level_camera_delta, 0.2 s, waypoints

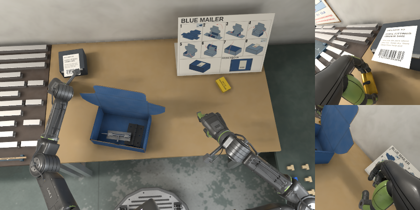R 179 1107 328, -14 95 27, -45 -31 84, 15, tips 17 26 107, 17 68 108, 6 43 74, -10 40 66, -21 39 60. L -440 1260 553, 10 98 15, 83 0 -55, 55, tips 14 -12 124, 24 -80 126, 6 -82 125, -10 -40 58, -21 -41 53. Base. Camera 1290, 0 94 35, 100 0 0

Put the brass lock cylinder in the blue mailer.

R500499499500500500500i500500500m500500500r500501500l500500500 L512464477500509500485t503478496i498516498m500506499r500500499l500499499 B500500500
